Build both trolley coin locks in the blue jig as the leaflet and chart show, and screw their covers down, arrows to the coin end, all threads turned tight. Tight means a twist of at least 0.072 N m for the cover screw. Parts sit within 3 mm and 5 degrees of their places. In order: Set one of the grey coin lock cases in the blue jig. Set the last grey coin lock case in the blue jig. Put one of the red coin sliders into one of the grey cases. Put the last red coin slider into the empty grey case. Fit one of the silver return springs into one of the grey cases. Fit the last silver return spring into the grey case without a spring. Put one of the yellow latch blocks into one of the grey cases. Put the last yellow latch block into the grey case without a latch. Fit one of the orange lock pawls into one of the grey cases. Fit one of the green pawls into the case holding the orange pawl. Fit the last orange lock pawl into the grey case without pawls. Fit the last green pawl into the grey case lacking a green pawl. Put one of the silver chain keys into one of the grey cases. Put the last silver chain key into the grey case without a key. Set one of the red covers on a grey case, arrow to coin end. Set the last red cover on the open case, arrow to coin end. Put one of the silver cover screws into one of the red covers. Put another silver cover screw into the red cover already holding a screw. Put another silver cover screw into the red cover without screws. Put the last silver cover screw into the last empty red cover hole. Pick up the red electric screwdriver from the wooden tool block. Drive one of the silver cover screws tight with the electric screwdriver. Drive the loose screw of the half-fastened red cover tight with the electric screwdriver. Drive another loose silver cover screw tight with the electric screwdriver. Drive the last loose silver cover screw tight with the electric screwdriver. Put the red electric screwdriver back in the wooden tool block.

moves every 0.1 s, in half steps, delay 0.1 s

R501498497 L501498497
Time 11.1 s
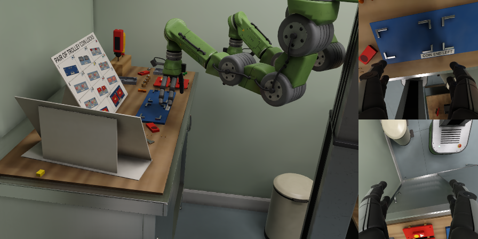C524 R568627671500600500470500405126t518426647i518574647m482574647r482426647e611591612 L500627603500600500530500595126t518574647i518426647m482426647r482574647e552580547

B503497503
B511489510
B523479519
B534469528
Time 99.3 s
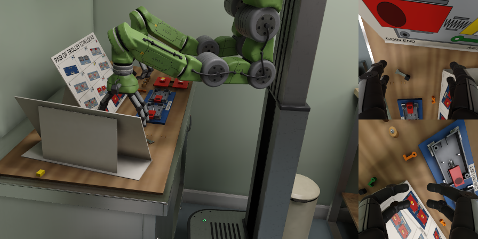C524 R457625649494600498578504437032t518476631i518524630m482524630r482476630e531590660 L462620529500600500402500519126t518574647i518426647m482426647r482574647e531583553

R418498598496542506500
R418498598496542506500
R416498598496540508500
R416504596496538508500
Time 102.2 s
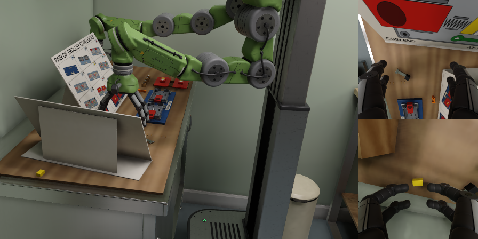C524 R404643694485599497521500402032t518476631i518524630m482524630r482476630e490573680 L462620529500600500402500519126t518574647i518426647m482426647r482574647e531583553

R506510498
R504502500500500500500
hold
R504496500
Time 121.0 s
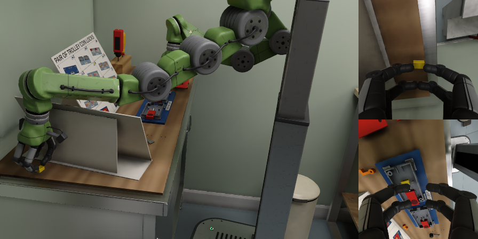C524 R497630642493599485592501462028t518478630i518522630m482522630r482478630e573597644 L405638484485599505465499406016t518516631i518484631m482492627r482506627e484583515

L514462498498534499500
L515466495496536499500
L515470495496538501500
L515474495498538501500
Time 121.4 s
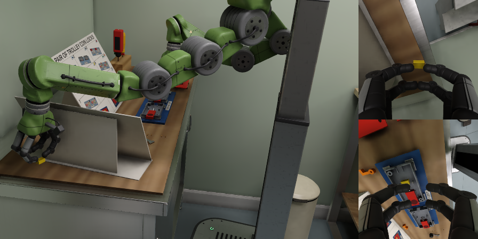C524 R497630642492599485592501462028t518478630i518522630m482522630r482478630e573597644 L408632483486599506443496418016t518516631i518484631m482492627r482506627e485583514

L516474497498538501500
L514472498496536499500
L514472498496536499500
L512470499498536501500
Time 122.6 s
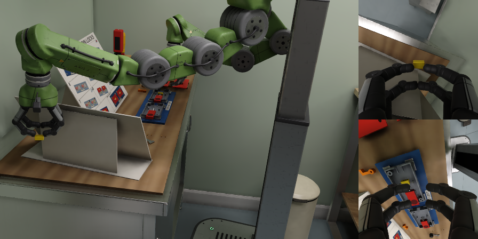C524 R497630642492599485592501462028t518478630i518522630m482522630r482478630e573597644 L412611483492599510402494483016t518516631i518484631m482492627r482506627e482571512

L502484506500508500500
hold
hold
hold
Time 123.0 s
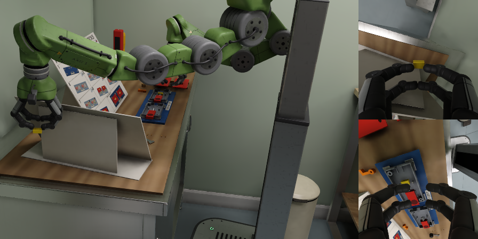C524 R497630642493599485592501462028t518478630i518522630m482522630r482478630e573597644 L412609484492599510401494486016t518516631i518484631m482492627r482506627e482570512

hold
L504498505
hold
hold
L504498501
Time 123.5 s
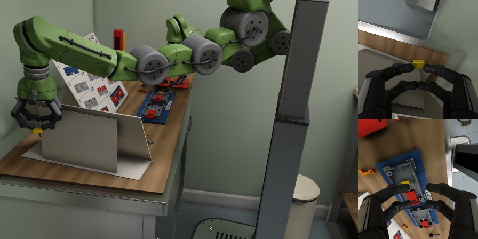C524 R497630642492599485592501462028t518478630i518522630m482522630r482478630e573597644 L412609484492599510401494486016t518516631i518484631m482492627r482506627e482571512

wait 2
L500472513500516500500
L495448525499530498500
L489428534498538499500
L490430543498536501500
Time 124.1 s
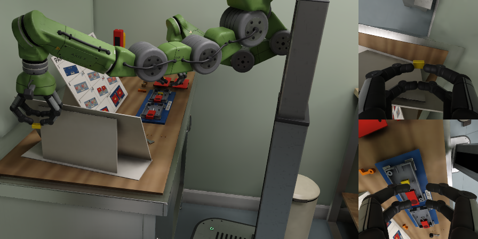C524 R497630642492599485592501462028t518478630i518522630m482522630r482478630e573597644 L411605486494599511400494496016t518516631i518484631m482492627r482506627e481566513

L495432560498534501500
L506446575500530500500
L522472587501518498500
Re498502501 L536500594501502498500e541488555
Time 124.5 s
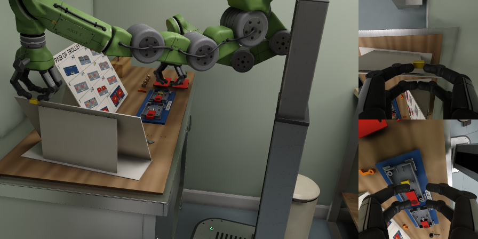C524 R497630642493599485592501462028t518478630i518522630m482522630r482478630e573597644 L409592497496599511402494520016t518516631i518484631m482492627r482506627e479556518

L547522595503490497500
L552532591503486497500
L554542590505484494500
L551540589505484494500
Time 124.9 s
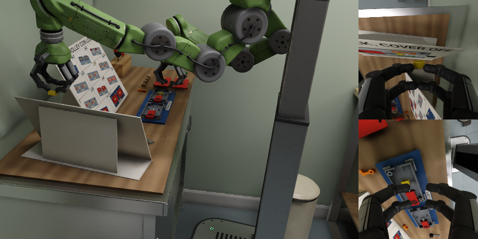C524 R497630642493599485592501462028t518478630i518522630m482522630r482478630e573597644 L418596518497599512402495517016t518516631i518484631m482492627r482506627e491561532

L551540589505482494500
L553540588503482495500
L553540587502484493500
L553540588502484493500
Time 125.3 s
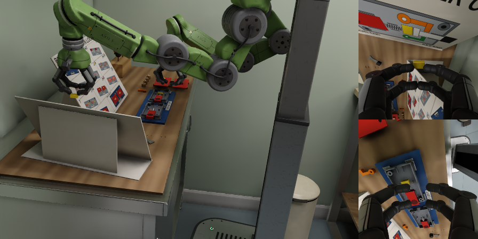C524 R497630642493599485592501462028t518478630i518522630m482522630r482478630e573597644 L428604536498599513400498505016t518516631i518484631m482492627r482506627e501570541

L551540589503484495500
L551542587505484494500
L552540585505484494500
L555538586503484495500
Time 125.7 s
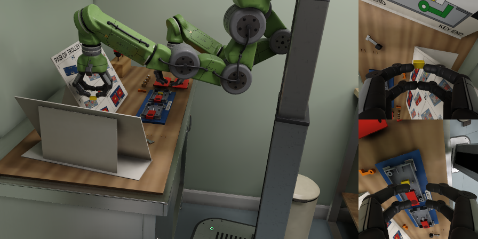C524 R497630642493599485592501462028t518478630i518522630m482522630r482478630e573597644 L438612554500599515400501494016t518516631i518484631m482492627r482506627e511579548

L557536585503486495500
L558536583
L561534580501500498500
L565530579500508500500
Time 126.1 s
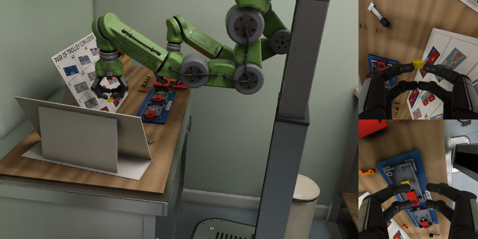C524 R497630642493599485592501462028t518478630i518522630m482522630r482478630e573597644 L448619569501599516401503486016t518516631i518484631m482492627r482506627e518586552

L569528578501512502500
L573526576501516502500
L572526575502516501500
L573524576502516501500
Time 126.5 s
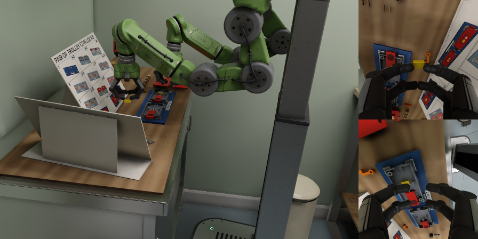C524 R497630642493599485592501462028t518478630i518522630m482522630r482478630e573597644 L461625585501599515400502494016t518516631i518484631m482492627r482506627e529594556

L574526574500518500500
L572526573500518500500
L565526564501516502500
L554524555501512502500
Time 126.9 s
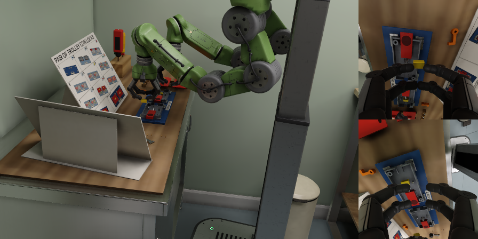C524 R497630642492599485592501462028t518478630i518522630m482522630r482478630e572597644 L477631603501599515400500507016t518516631i518484631m482492627r482506627e538602558

L537526535500508500500
L520524519
L508516506502502499500
hold
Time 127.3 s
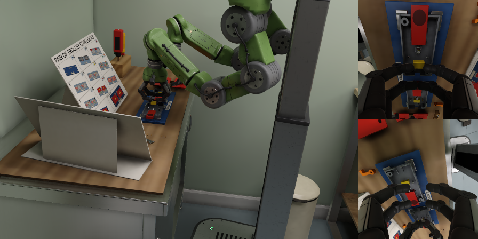C524 R497630642492599485592501462028t518478630i518522630m482522630r482478630e572597644 L484636609502599515401500512016t518516631i518484631m482492627r482506627e539605558

L502500499
hold
hold
L503500497494500502500
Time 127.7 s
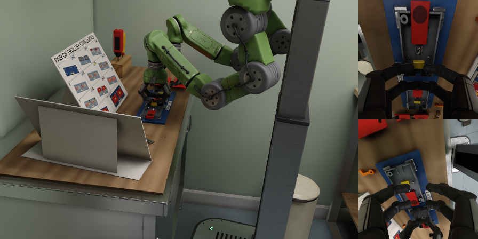C524 R497630642492599485592501462028t518478630i518522630m482522630r482478630e572597644 L484636610502599515401500512016t518516631i518484631m482492627r482506627e539606558

L503502495490500503500
L503508495
L501516498e501500498
L502518499e503500497
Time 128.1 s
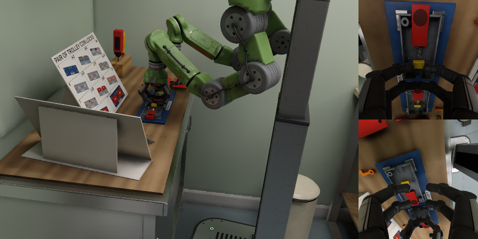C524 R497630642492599485592501462028t518478630i518522630m482522630r482478630e572597644 L484638609501599511401499512016t518516631i518484631m482492627r482506627e540606558

L502514499500500500500e501500498
L503506497e501500498
Re500502500 L501502496e503494497
L500500494
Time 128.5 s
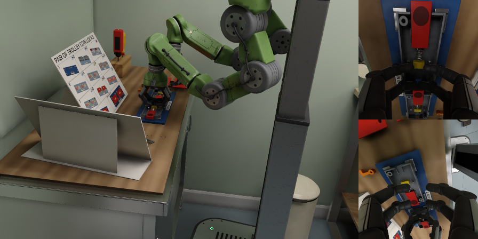C524 R497630642492599485592501462028t518478630i518522630m482522630r482478630e572597644 L484640608501599511401499512016t518516631i518484631m482492627r482506627e541605558

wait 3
L502498499
hold
L501498496
hold
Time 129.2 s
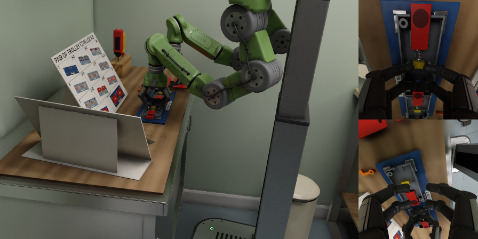C524 R497630642492599485592501462028t518478630i518522630m482522630r482478630e572597644 L484640608501599511401499512016t518516631i518484631m482492627r482506627e541605557

hold
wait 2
Lt500497499i500505498
Lt500501500i500501500m500501500r500499500
Li500499500m500499500r500501500
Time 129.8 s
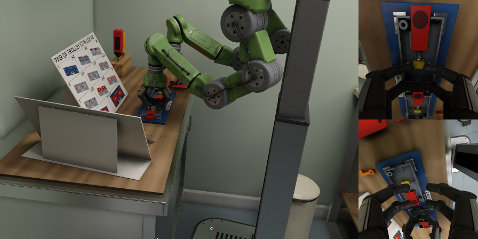C524 R497630642492599485592501462028t518478630i518522630m482522630r482478630e572597644 L484640608501599511401499512016t518516631i518485631m482492627r482506627e541605557

Lt500502500i500498500m500498500r500502500
Lt500503500i500496500m500495501r500505501
Lt500506500i500492500m500488502r500513502
Lt500504500i500495500r500513503
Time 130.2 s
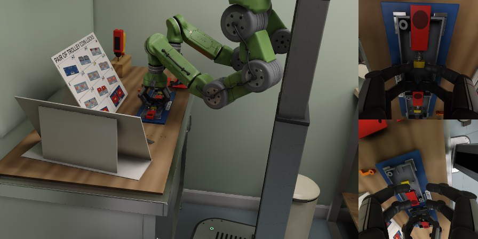C524 R497630642492599485592501462028t518478630i518522630m482522630r482478630e572597644 L484640608501599511401499512021t518519631i518482631m482489628r482509628e541605557

Lm500491502
hold
hold
Lr500501501
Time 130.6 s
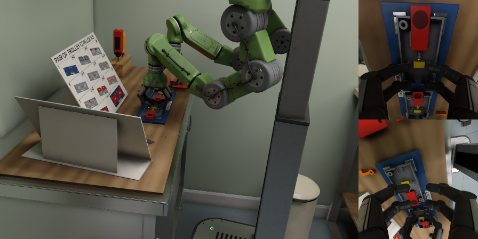C524 R497630642492599485592501462028t518478630i518522630m482522630r482478630e572597644 L484640608501599511401499512028t518522631i518478631m482479630r482521630e541605557

hold
L502496499m500499500r500501500
L502490499
L502478499
L502468499
L502462499
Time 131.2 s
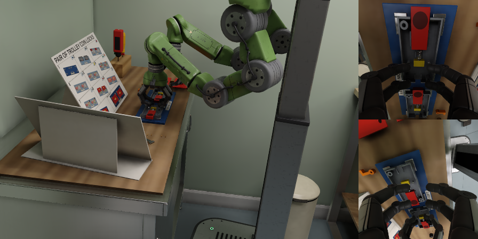C524 R497630642492599485592501462028t518478630i518522630m482522630r482478630e572597644 L484637608501599511401499512028t518522631i518478631m482478630r482522630e541602557

L502462499
L502470499
L502484499
hold
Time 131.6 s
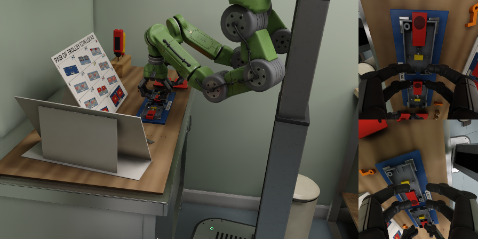C524 R497630642492599485592501462028t518478630i518522630m482522630r482478630e572597644 L484631608501599511401499512028t518522631i518478631m482478630r482522630e540599558

hold
hold
hold
R489500505500508500500t500502500i500498500m500498500r500502500
R472500512502518499500t500502499i500497499m500497499r500503499
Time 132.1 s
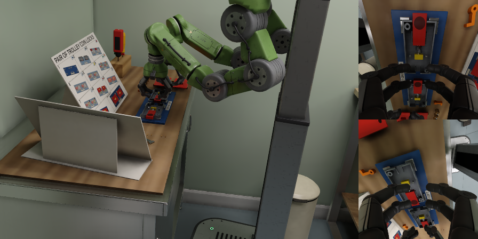C524 R497630642492599485592501462028t518478630i518522630m482522630r482478630e572597644 L484631608501599511401499512028t518522631i518478631m482478630r482522630e540598558

R456498521502534499500t500502500i500498500m500499500r500501500
R447498526502546499500i500498499m500498499r500502499
R439498533502558499500t500500501i500500501m500500501r500500501 Le501490498
R434498536502568499500
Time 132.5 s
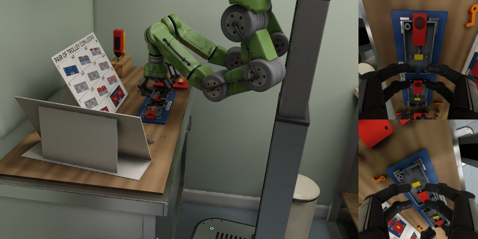C524 R489630646490599487582501443024t518480630i518520630m482520630r482480630e565599645 L484631608501599511401499512028t518522631i518478631m482478630r482522630e540598558

R434498536501574502500
R436500538501576504500
R437504540502576506500
R439510539500572506500
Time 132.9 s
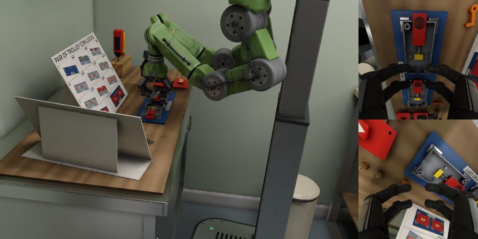C524 R474631654486599494544501410024t518480631i518520631m482520631r482480631e552602648 L484631608501599511401499513028t518522631i518478631m482478630r482522630e540597558

R444514535498564507500
R451514531498554507500
R462514526500542506500
R472512519499528504500
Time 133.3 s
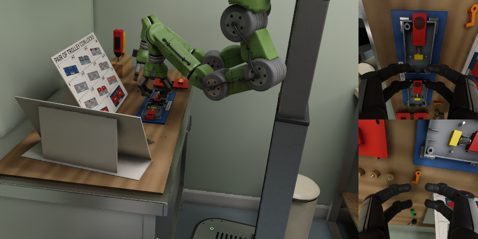C524 R461634662481598501496500400024t518480631i518520631m482520631r482480631e541606650 L484631608501599511401499512028t518522631i518478631m482478630r482522630e541597558

R486506510499514504500
hold
R502500499
R502500499500500500500
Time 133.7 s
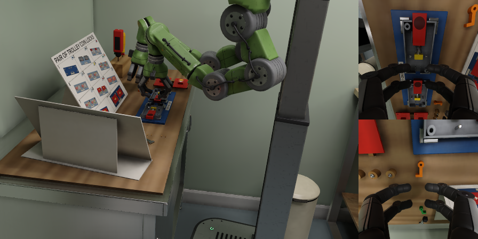C524 R458635664479598502487500401024t518480631i518520631m482520631r482480631e540606651 L484631608501599511401499512028t518522631i518478631m482478630r482522630e541597558

hold
R502498499
hold
hold
R503498497
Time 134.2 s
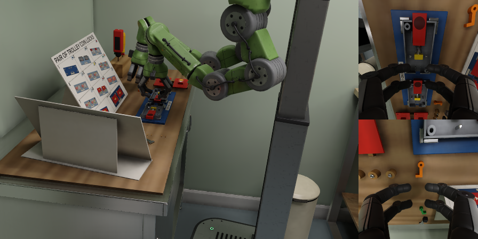C524 R458635664480598502487500401024t518480631i518520631m482520631r482480631e540606651 L484631608501599511401499512028t518522631i518478631m482478630r482522630e540597558

R503496495
hold
hold
hold
R501514498
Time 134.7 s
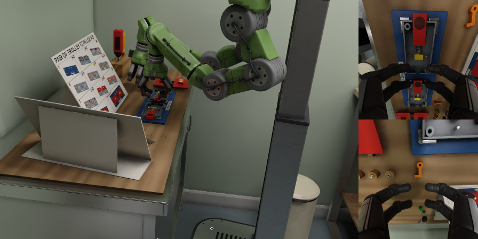C524 R458635664479598502487500401024t518480631i518520631m482520631r482480631e540606650 L484631608501599511401499512028t518522631i518478631m482478630r482522630e540597558

R503528497
R503534497
R503534497
R503528497
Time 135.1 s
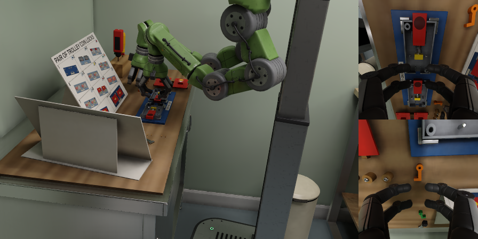C524 R458640664480598502487500401024t518480631i518520631m482520631r482480631e541608650 L484631608501599511401499512028t518522631i518478631m482478630r482522630e540597558

R502520499
hold
hold
R502498499
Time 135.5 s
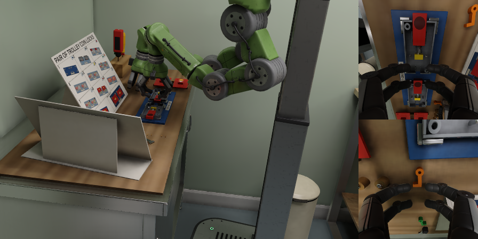C524 R458644663480598502487500401024t518480631i518520631m482520631r482480631e542610650 L484631608501599511401499512028t518522631i518478631m482478630r482522630e540597558

hold
Rt500503500i500497500m500497500r500503500
Rt500505500i500495500m500495500r500505500
R502498499502502499500i500495500m500495500r500505500
Rt500504500i500495500m500495500r500505500
Rt500503500i500495500m500495500r500505500
